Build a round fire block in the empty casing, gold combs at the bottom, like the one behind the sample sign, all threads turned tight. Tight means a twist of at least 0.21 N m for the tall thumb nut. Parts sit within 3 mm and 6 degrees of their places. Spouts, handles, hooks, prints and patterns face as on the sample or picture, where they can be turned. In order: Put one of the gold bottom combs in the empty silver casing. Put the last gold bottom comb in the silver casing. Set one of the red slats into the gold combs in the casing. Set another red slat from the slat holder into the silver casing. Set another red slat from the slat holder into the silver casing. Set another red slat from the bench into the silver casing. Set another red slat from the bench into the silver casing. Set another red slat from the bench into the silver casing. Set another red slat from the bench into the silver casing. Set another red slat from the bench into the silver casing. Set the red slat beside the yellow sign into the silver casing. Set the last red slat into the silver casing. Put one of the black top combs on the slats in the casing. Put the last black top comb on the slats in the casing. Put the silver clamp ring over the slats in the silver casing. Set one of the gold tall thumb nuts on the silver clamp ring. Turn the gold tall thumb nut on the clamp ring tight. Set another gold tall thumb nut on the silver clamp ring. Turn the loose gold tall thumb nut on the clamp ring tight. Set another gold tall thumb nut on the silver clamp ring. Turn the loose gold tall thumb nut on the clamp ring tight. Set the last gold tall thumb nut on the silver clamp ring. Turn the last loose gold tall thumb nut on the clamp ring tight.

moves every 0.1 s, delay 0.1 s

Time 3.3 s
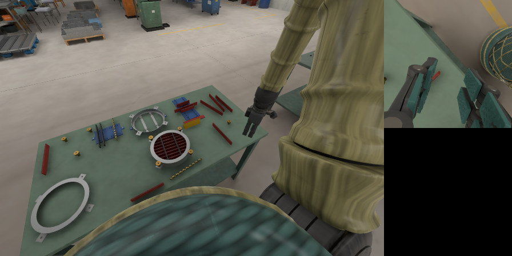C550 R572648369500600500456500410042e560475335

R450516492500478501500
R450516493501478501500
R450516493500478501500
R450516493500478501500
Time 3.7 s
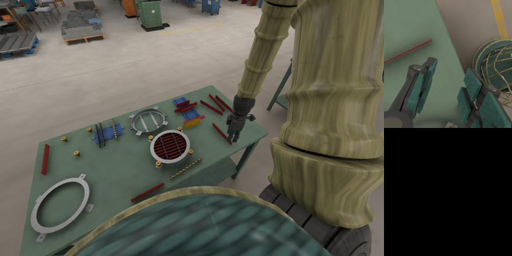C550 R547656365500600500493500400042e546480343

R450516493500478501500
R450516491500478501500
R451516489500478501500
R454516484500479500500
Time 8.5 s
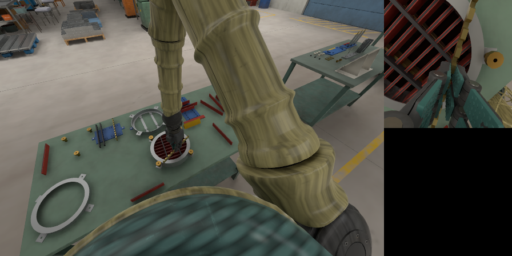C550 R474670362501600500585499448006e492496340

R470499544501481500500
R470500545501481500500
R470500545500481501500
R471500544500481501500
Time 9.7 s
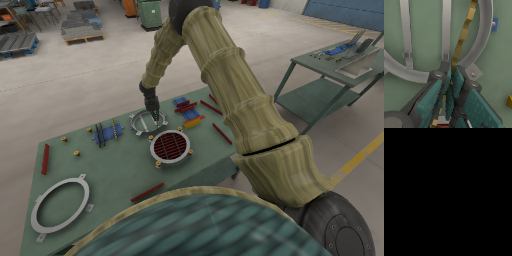C550 R435670418501600500595499530006e498525364

R478511531501486501500
R486521519501491501500
R493523509
R498519502501499500500
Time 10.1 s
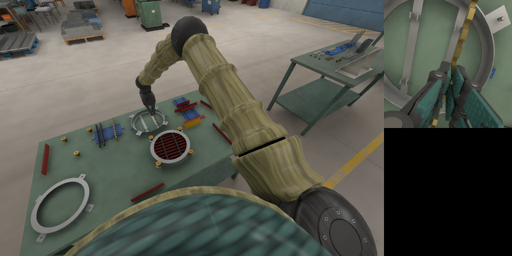C550 R426675432500600500587500550006e497542370

R500510498
R500503497
hold
hold
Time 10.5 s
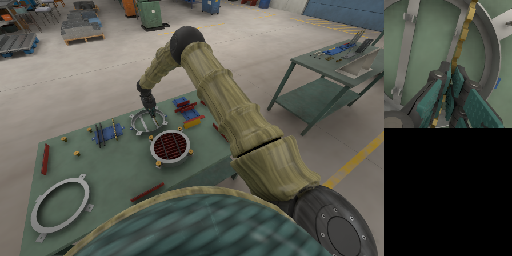C550 R425680433500600501586499551006e495547371

R499500500
R498502500
R498503499
R499504499
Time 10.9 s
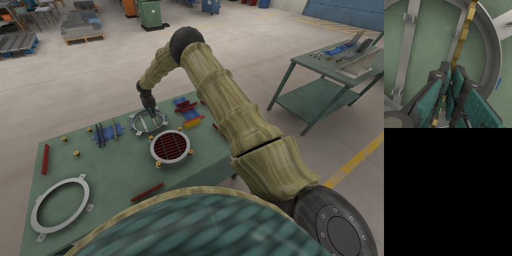C550 R425681433500600501586499551006e495548370

R499505499
R499505499499500501500
R500505500
R501504500500500500500e497503500
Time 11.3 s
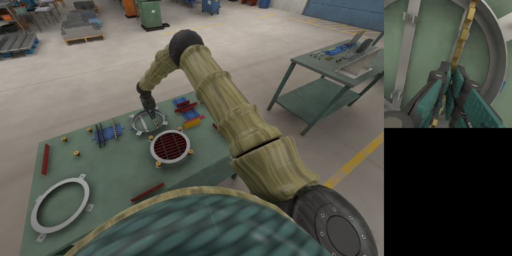C550 R425683433500600500586500551006e495550371

R501504500e496502499
R501504500e498503500
R501504500
R501504501
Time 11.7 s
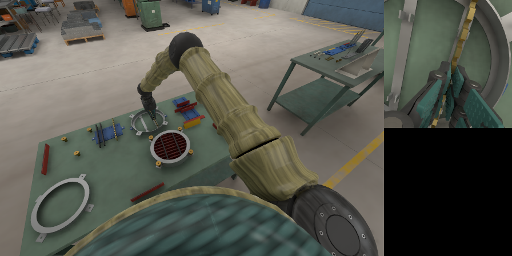C550 R425685433500600500586500551006e494551371

R501505500
R500505499
R500505499
R500505499
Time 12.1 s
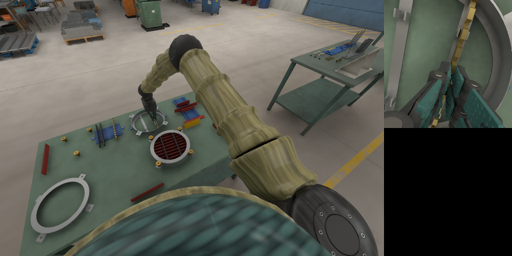C550 R425688433500600500586500551006e494553371

R500504499
R500502500
hold
hold
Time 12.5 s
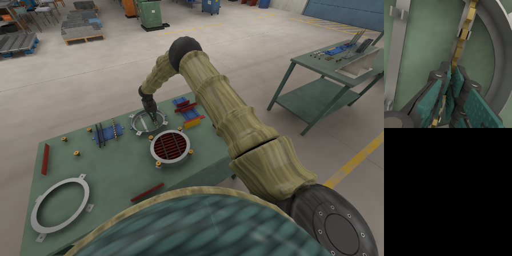C550 R425689433500600500586500551006e494554371

R500501500500500500510
R500501500500500500507
hold
hold
R499495499
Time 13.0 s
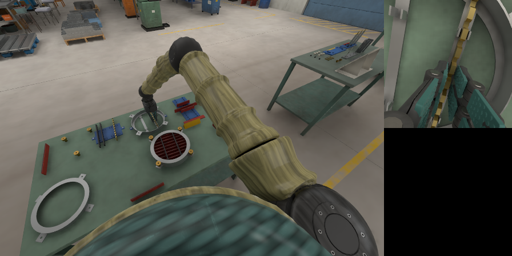C550 R425690433500600500586500551013e494554371

R499489499
R500480500
R500471500500501500500
R495469497500508500500
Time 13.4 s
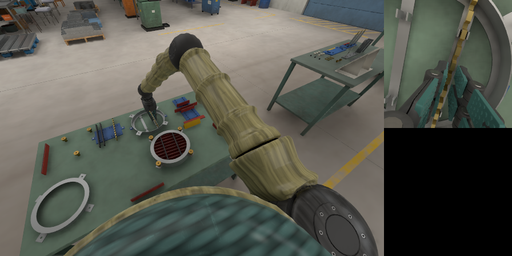C550 R425683433500600500586500550013e495547370

R488477491499519500500
R482487487500527499529
R480496486500531499500
R480499486500532500500
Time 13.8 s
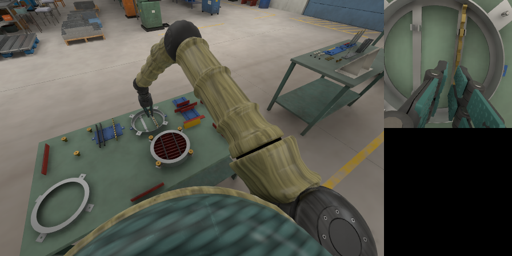C550 R420675429500600500598500521025e488541365

R480500487500531500500
R481500486500531500500
R480500486500532500500
R480499486500532500500e473498481
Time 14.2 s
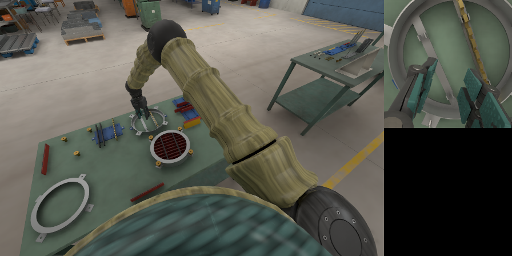C550 R411675423500600500596500474042e477540358

R480499486500532500500
R480499486500531499500
R480500486500531499500
R481500486500531500500e487502490
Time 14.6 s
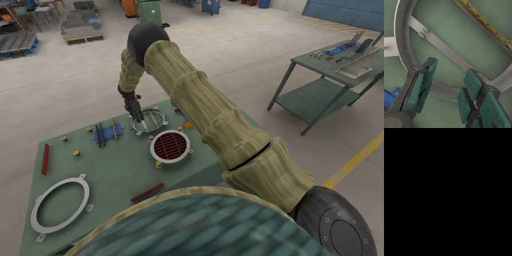C550 R404675418500600500577500436042e469540352

R481500486500531500500e496503498
R481499487500532500500e498503499
R481500486500532500500e496503497
R480500485500532500500e497504499
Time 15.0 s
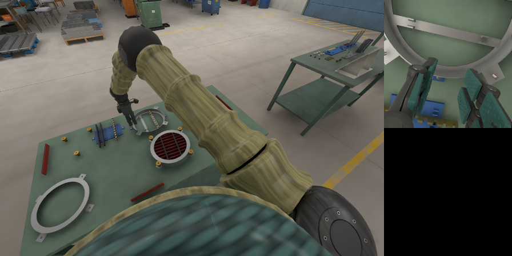C550 R394675411500600500532500405042e464542348

R480500486500531500500e499505500
R480500487500531500500e499507501
R481500486500532500500e497506499
R481500486501532500500e496505498
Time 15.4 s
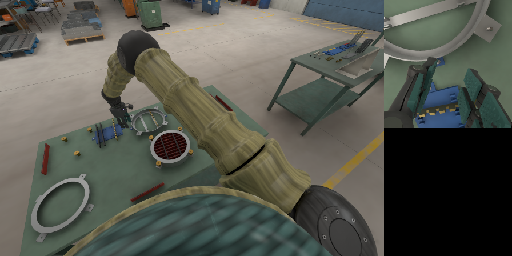C550 R386675405500600500491500400042e463544349

R480500486501531500500e497507499
R480500486500532501500e497508500
R481500487500532501500e495508499
R481500486500531500500e496509499
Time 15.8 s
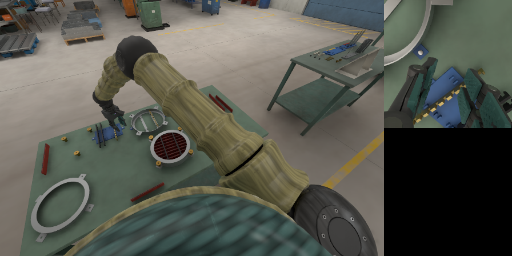C550 R377675398499600500441500420042e461548348

R482499487500529500500e496509499
R485501490500524500500e497510500
R490504493500516500500e499509501
R495504497500509501500e498505500
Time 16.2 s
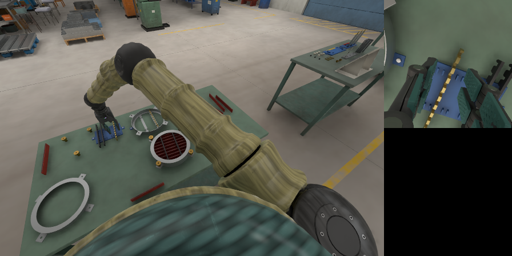C550 R370675393500600501416500446042e460551347

R499502499
R500500499500501500500
hold
hold
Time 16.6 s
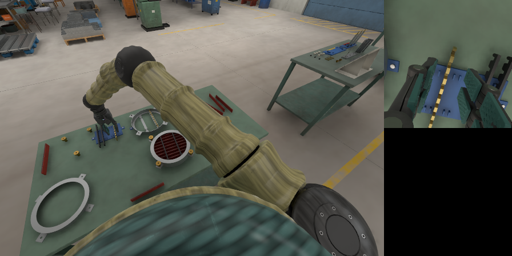C550 R369676393500600500411500454042e459552347

R497503506500499500480
R494506513
R490510520
R486512526
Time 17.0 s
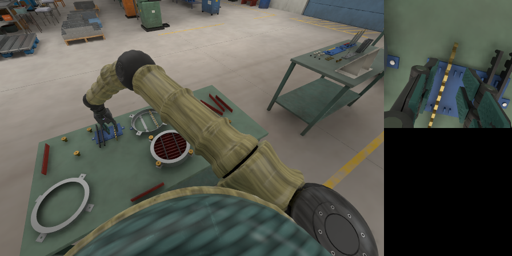C550 R367678396500600500412500453022e458561348

R486513526
R488513523
R493514514
R498515505
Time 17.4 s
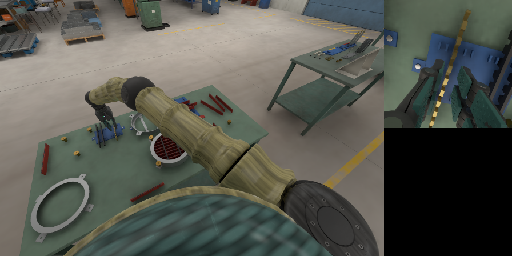C550 R362683406500600500412500453022e455577346

R499513500
R500509500
R500506499
hold
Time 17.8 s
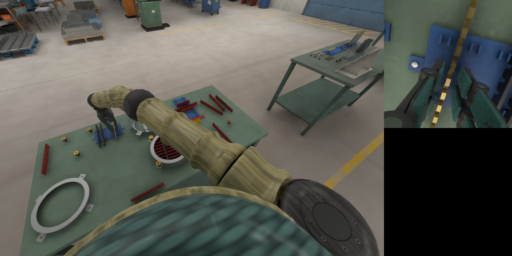C550 R361689407500600500412500453022e454586344

hold
R500499500500501500478
hold
R500500500500500500500
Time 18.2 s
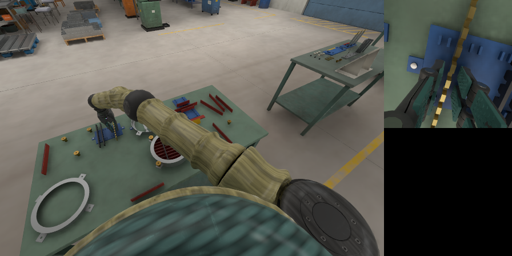C550 R361689407500600500412500453022e454586344

hold
hold
hold
R501492500
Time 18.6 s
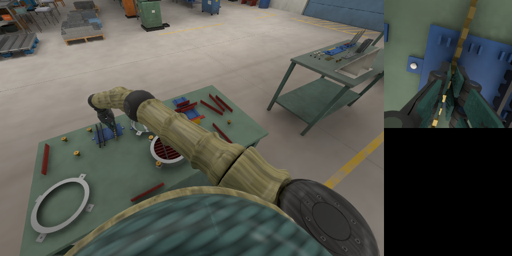C550 R361689407500600500412500453006e454586344

R504485501
R515479504
R526476505
R536473508e526446521
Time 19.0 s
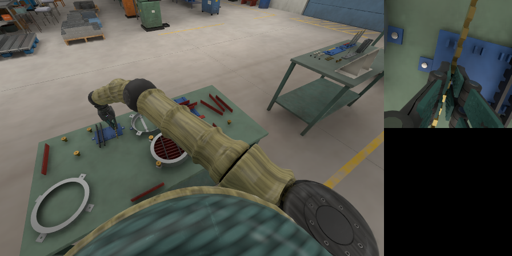C550 R366683408500600501411500453006e456577347

R543474511499499500500e532450522
R548482514e534460522
R550492516499498500500
R550498517
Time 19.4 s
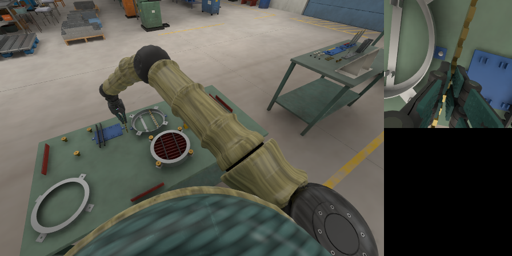C550 R384674414499600501412500452006e469555356

R550500518500498499500
R545504516500498499500
R537509513
R522514507500499500500
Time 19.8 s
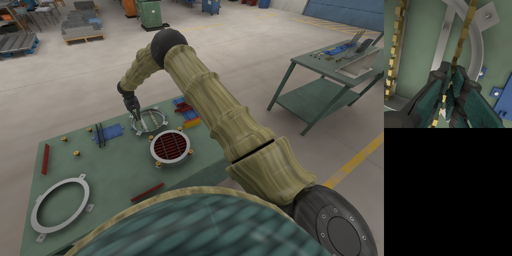C550 R406676422499600500414500450006e484546365

R509516503
R502511500
hold
hold
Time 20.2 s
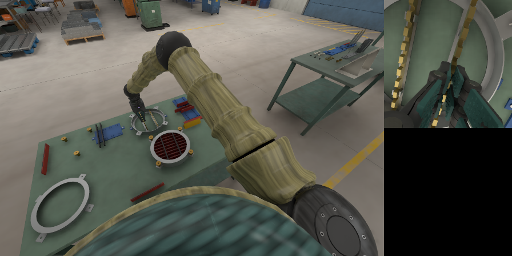C550 R409681423499600501414500449006e485549366

hold
hold
R500502500
R500503499
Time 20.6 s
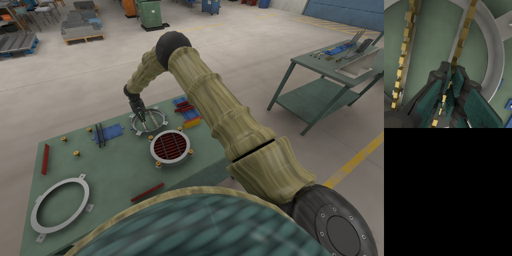C550 R409681423499600501414500449006e485549366

R500504499
R500504500
R500505500499500500500
R500504500
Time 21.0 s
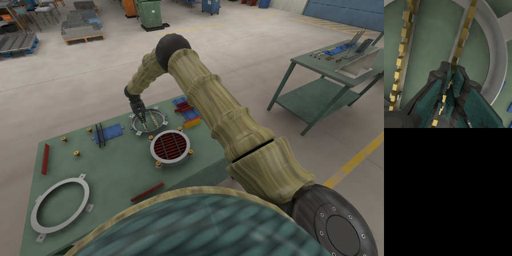C550 R409683423499600500414500449006e485550366

R499504499
R499504499
R499504499
R499504499
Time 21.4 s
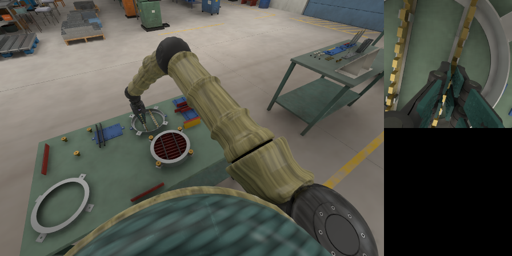C550 R409685423499600500414499449006e484552366

R499505499
R499504499
R500504499e500505502
R500504500e501505502
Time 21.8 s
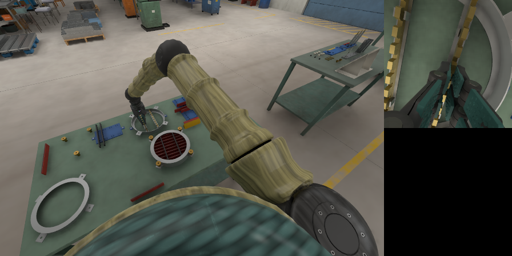C550 R409688423500600500414499449006e484555366

R500505500e499505501
R500504500e499503500
Re501502501
hold
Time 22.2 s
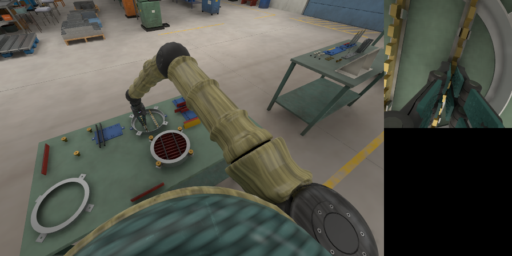C550 R408690423499600500414499449006e484556366

hold
hold
R500500500500500500510
R500500499500500500507
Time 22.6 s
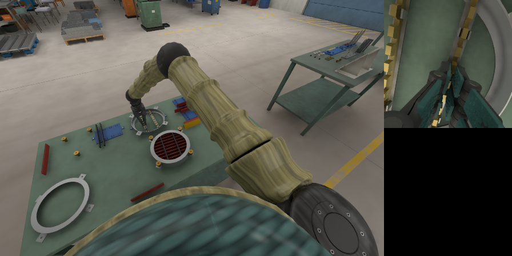C550 R408690423499600500414499449006e484556367

hold
R500500500
R500499500
R500493500
R500485500
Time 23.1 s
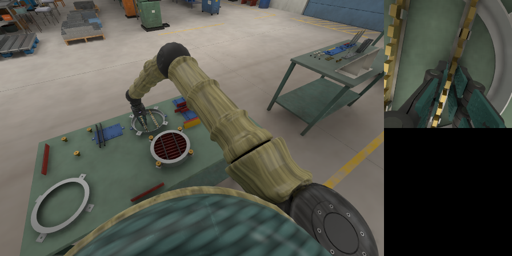C550 R409690423499600500414499449013e484556367

R500474500
R503468502500498499529
R516472512500490499500
R530481522500482500500
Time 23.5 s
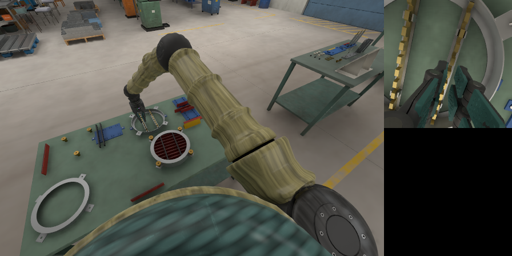C550 R409680423500600500415500448018e485549366

R539491528499478500500
R542496531500476500500e539505519
R542499531500475500500
R541498530500474500500
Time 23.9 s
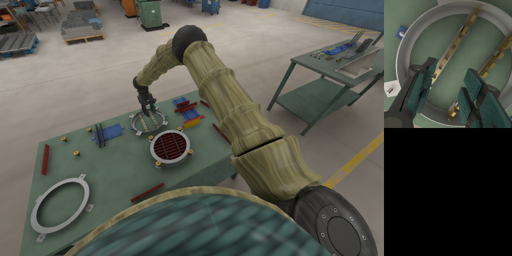C550 R424675434500600500435500424042e500547372

R541499530500475500500
R541500530500475500500
R541500530500475500500
R540498530500475500500
